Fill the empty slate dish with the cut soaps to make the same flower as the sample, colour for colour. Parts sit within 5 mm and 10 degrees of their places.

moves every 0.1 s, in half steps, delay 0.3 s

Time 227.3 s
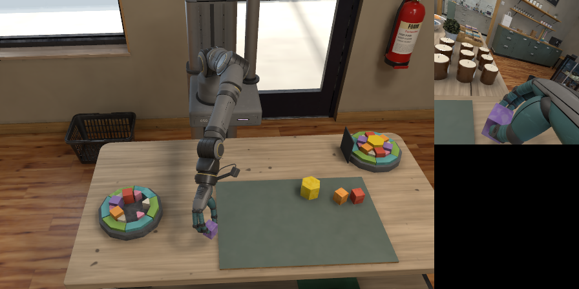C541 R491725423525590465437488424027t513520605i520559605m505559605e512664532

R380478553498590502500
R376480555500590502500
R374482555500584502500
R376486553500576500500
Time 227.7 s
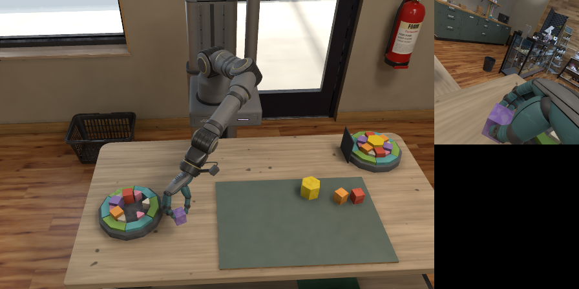C541 R469722432506590457407489464027t513520605i520559605m505559605e523671534

R388492548500562500500
R404496540500546500500
R431504529500530502500
R455512520500518502500
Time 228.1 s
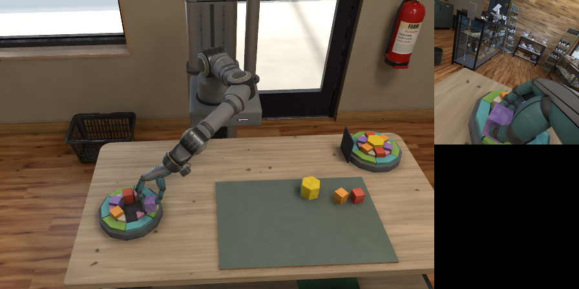C541 R445718442484590460402489515027t513520605i520559605m505559605e516681529

R478512511
hold
hold
hold
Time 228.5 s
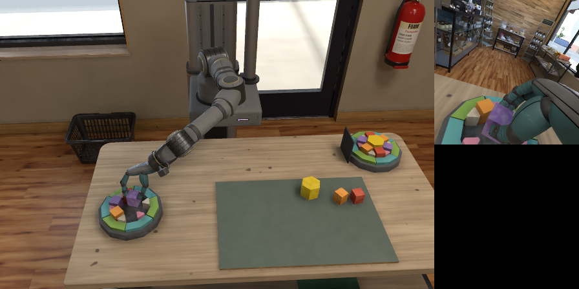C541 R436720446478590462405488528027t513520605i520559605m505559605e511682527

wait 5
R502500502
R502504504498500500500
R502516504
R500526502
R498534502
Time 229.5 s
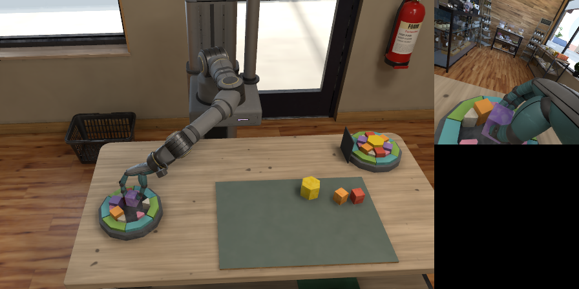C541 R436720446477590462405488529027t513520605i520559605m505559605e511683527

R498534500
R498534500
R500532500
R500528502
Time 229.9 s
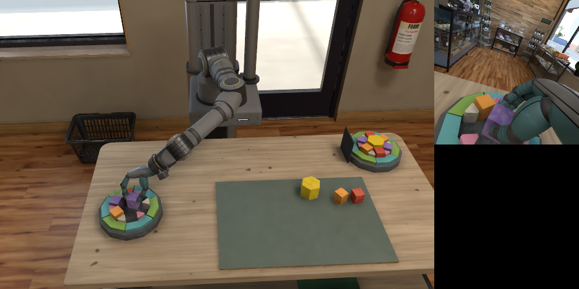C541 R436724447477590462405488529027t513520605i520559605m505559605e512684527

R500520502
R500514500
R500510500
hold
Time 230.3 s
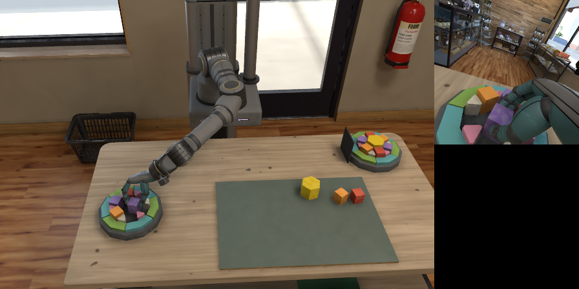C541 R436729447477590462405488529027t513520605i520559605m505559605e512687527

hold
R498500500
hold
hold
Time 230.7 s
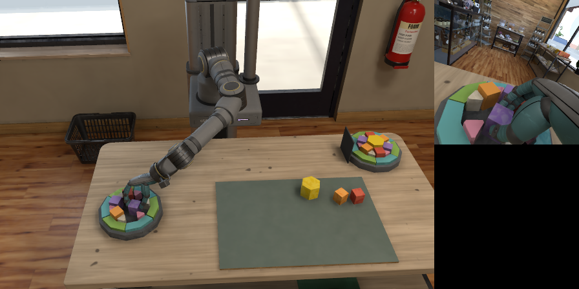C541 R436732447477589462405488529027t513520605i520559605m505559605e512688527

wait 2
R496498502
R498498502
R502498500
R510500498
R514500497
R514500497
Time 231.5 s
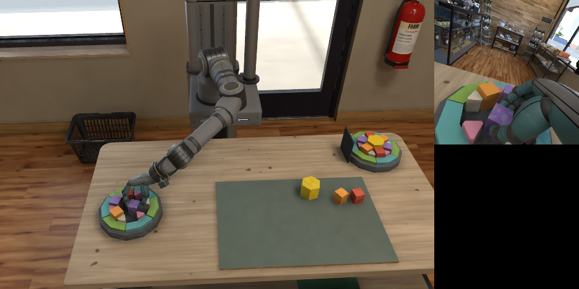C541 R436732447477590462405488529027t513520605i520559605m505559605e512688527

R514498497e506508500
R514498497
R514498497i500494498m499494499
R514500497500502498500
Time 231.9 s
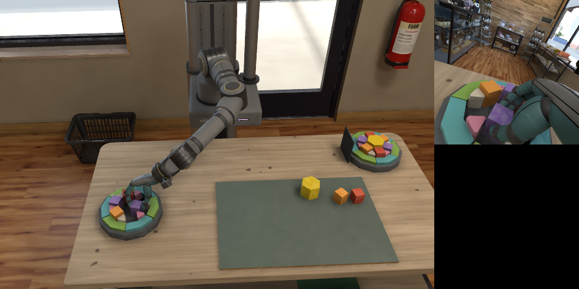C541 R438732446477590462405488529027t513520605i520559605m505559605e513688527

R512500496
R512500496
R512500496500500500500
R510502496
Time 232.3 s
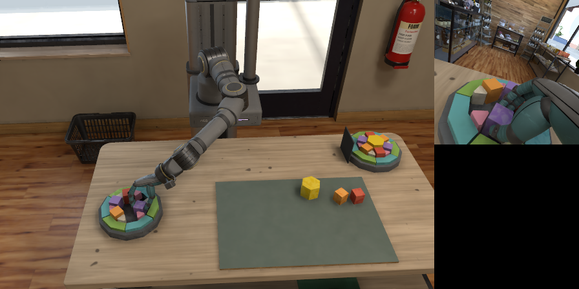C541 R440732446477590462405489530027t513520605i520559605m505559605e514689527

R506502498
hold
hold
R500502500t501509498i500495499m500496499
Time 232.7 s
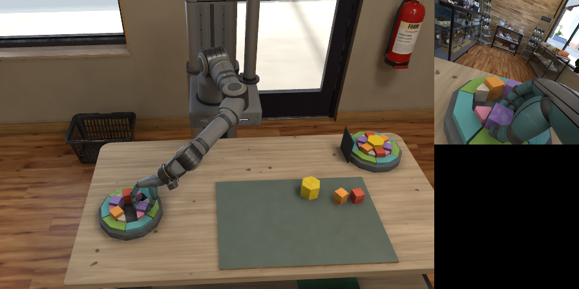C541 R442732445477590462405489530027t513520605i520559605m505559605e514689527

Rt500503500i500498500m500499500
Rt500499500i500501500m500501500
Rt500498500i500501500m500501500
Rt500498500i500502500m500502500
R500498500t499497500i500502500m500502500
R502480500500498500500t499493500i500506500m500506500
R512462500500496500500t499490500i499507500m500506500
R546450504502484500500t500493500i499505500
R590454510504472498500t500497500
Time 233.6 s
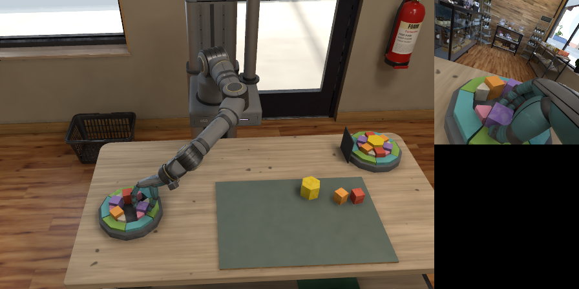C541 R443732445478590462405489530031t513518605i521562605m505562606e514689527

R632468515508454498500
R657482518512442498500e611454572
R669494519514430499500
R671498519516422501500
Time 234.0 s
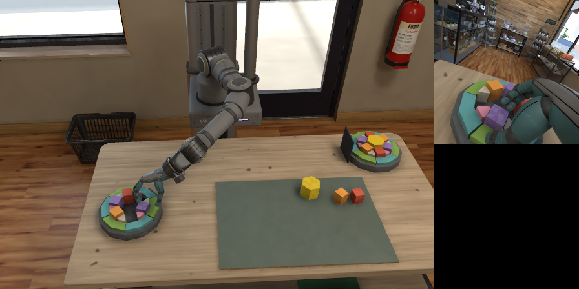C541 R449725445481590461403489522045t513510605i520568605m505567606e520685530

R669500517516416501500
R665500516518412505500
R661498516516410507500
R660498514516410509500
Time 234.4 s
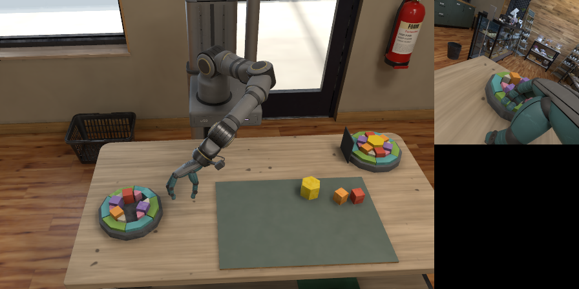C541 R477723448496593463402489484045t513510605i520568605m505568606e538675543

R656498514514410509500
R656500514514410511500
R656498514512408512500e461438517
R660498514510408512500
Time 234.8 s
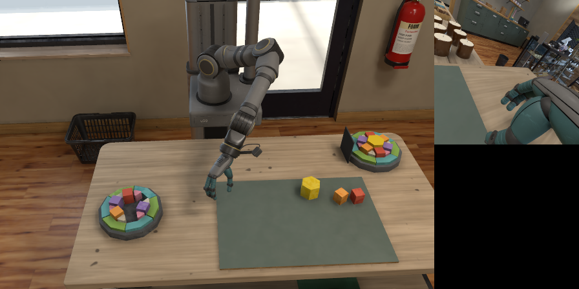C541 R509723452510596475427490432045t513510605i520568605m505568606e541658556

R664496512505408514500
R668496515503410514500
R672496515501412514500
R674498515501416514500
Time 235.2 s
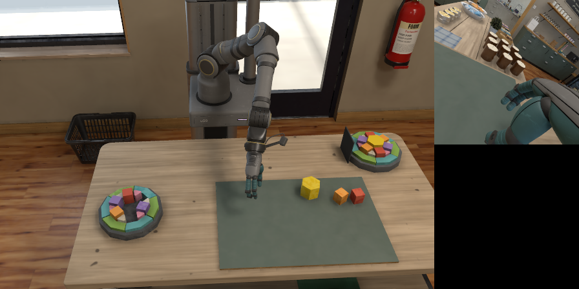C541 R532724455512598486466491406045t513510605i520568605m505568606e536650558

R670498515500424512500
R660498514500434510500
R638500513498448506500
R614500512498460504500
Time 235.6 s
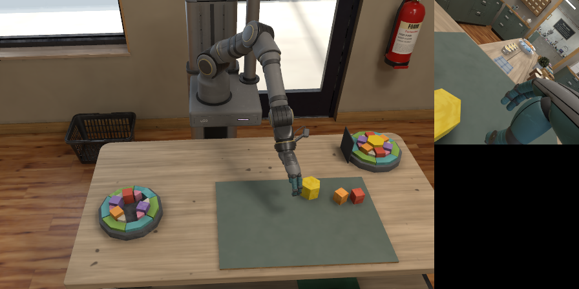C541 R561724457508599493518492402045t513510605i520568605m505568606e533649556

R584502509498472502500
R560500506500482502500e518538491
R534500503
R516500501500496500500
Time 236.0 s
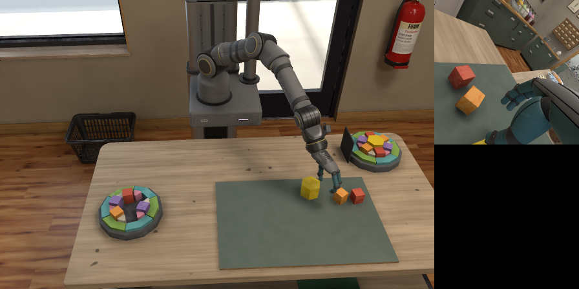C541 R586723460504600494550493413045t513510605i520568605m505568606e535656551

hold
hold
hold
hold
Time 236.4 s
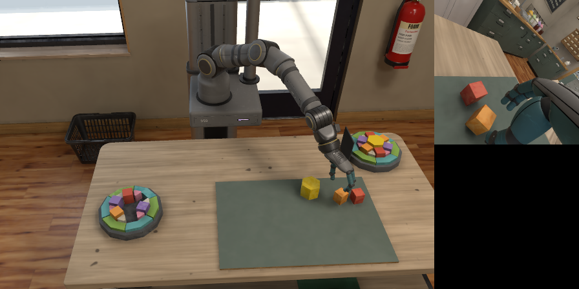C541 R594724461503600495556494418045t513510605i520568605m505568606e538661550

hold
R496498498
hold
hold
R496498500
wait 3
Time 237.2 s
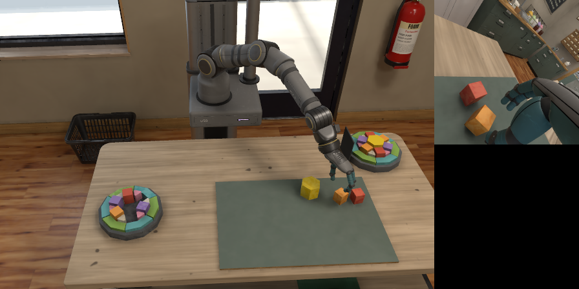C541 R594724461504600495557493418045t513510605i520568605m505568606e538661550

R508508496
R516518493
R516534493500502500500
R510546494
R502546498
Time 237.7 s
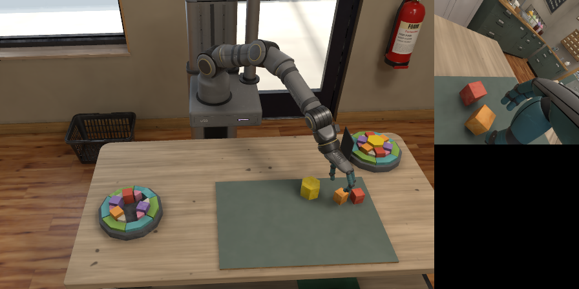C541 R594724461504600495557493418045t513510605i520568605m505568606e538661550

R500536500
R498520500
hold
R498502500
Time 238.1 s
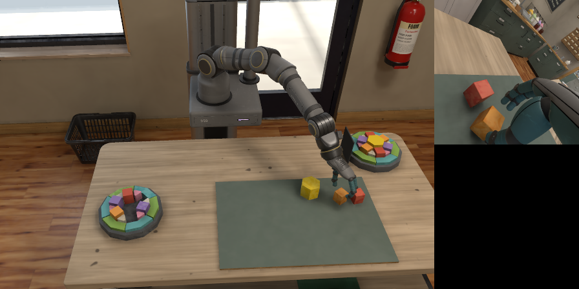C541 R596730460504600495556494417045t513510605i520568605m505568606e539667548

hold
hold
hold
Rt500504500i500497500m501497500
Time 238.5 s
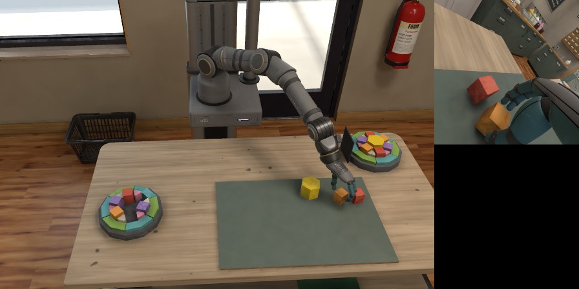C541 R596733460504600494556493417045t513510605i520568605m505568606e540668548

R498500500t500506500i500495500m501495500
R500500500m500495500
Rt500505500i500495500m500494500
Rt500504500i500495500m500494500
Rt500504500i500495500m500494500
Rt500504500i500495500m500494500
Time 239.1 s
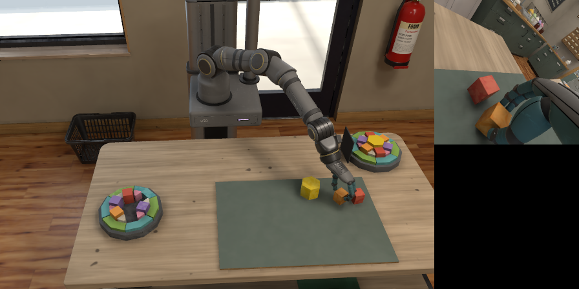C541 R597733460504600494556493417036t513515605i520563605m505563606e540668548

Rt500499500i500495500m500499500
Rt500503499i500499500m500498499
Rt500509498i500498499m500496498
Rt501515497i500497499m500494498
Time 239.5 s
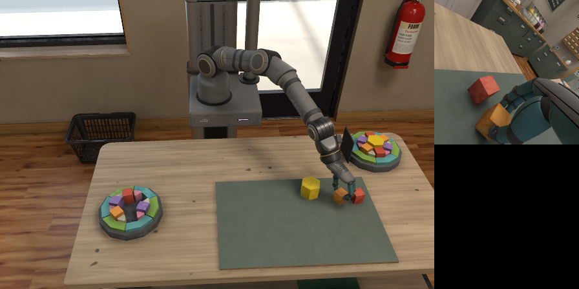C541 R597733460504600494556493417029t513517605i520559605m506558606e540668548

Ri499495499
Rm499493498
Ri499494498
hold
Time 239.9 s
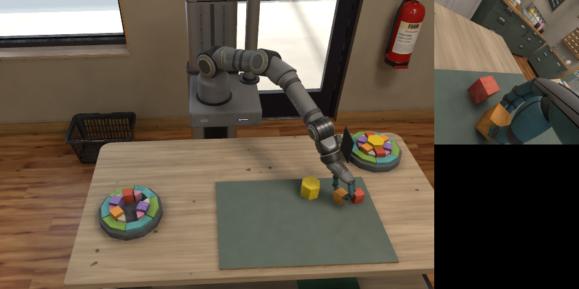C541 R597733460504600494556493417027t513519604i520558605m506558606e540668548

Rt501513497
hold
hold
R498478500
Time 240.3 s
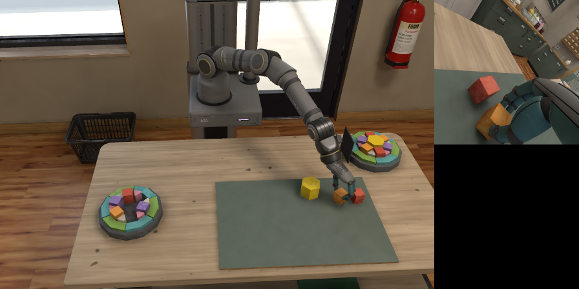C541 R597733460504600494556493417027t513519604i520558605m505557606e540668548

R494454500500502498500
R476422499500506498500
R450408498500510500500
R404418494500516500500
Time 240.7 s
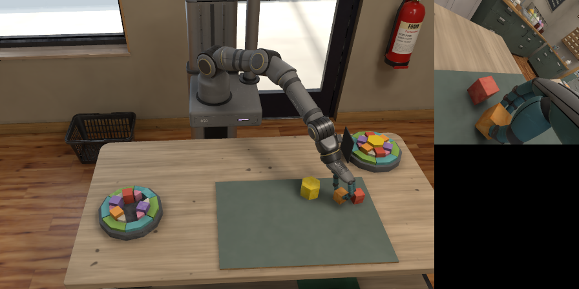C541 R597732460504600495556493417027t513519604i520558605m505557606e540668548

R364440491500524500500
R332468487500532500500e457422528
R322486487502536502500
R320498487502540502500
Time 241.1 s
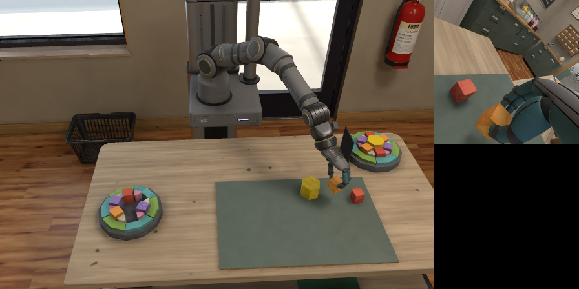C541 R587718459504600494550493414027t513519604i520558605m505557606e537658551

R318500487502542502500
R316500487500546502500
R316500487502548502500
R318500487502548502500
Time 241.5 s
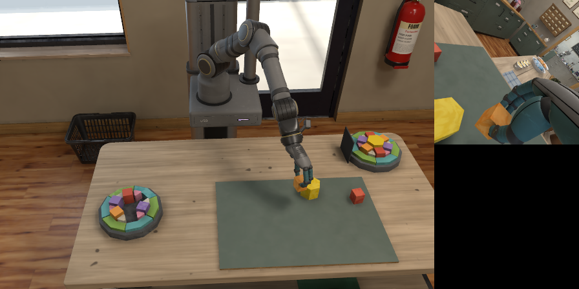C541 R558716457503600493532493405027t513519604i520558605m505557606e529646555

R320500485502550500500
R320500487500550500500e487502485
R320500487500552502500e489510478
R320500487502550502500e487516469
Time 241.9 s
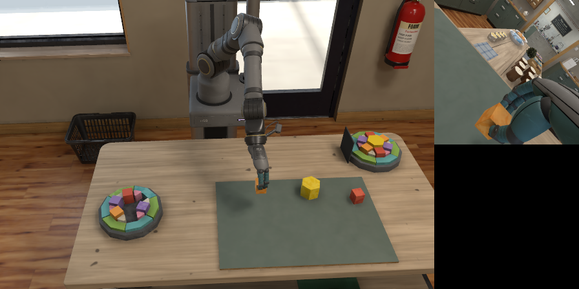C541 R528716455500600494505494400027t513519604i520558605m505557606e523641556

R320500487502550502500e479520461
R320500487502548500500e472526455
R320500487500546500500t500513497i500495499e466532449
R320500487500542502500
